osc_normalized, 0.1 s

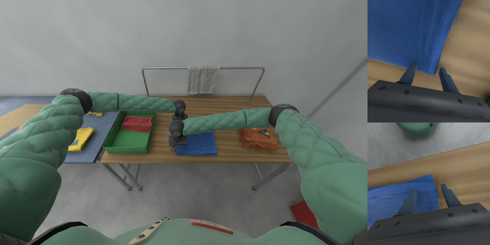R 573 29 28, 0 -4 -100, -1 100 -4, 61. L 754 22 27, 0 -4 -100, -1 100 -4, 55. Base. Head 0 46. Camera 147 0 730, 69 0 -73, 0 -100 0

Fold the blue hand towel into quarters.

[-0.001, 0.002, -0.003, 0.000, 0.000, 0.000, 0.01, 0.001, 0.001, -0.002, 0.000, 0.000, 0.000, 0.12, 0.000, 0.000, 0.000, 0.000, 0.000]
